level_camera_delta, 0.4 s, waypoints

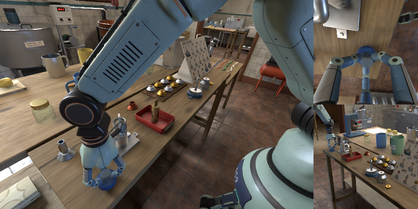R -127 419 239, 1 100 0, 52 -1 -86, 28, tips 0 -19 146, 21 12 146, -19 11 146. Base. Camera 457, 3 56 83, 100 -6 0

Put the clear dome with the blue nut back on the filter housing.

R500458504500492500485t500509496i488493494m512493494
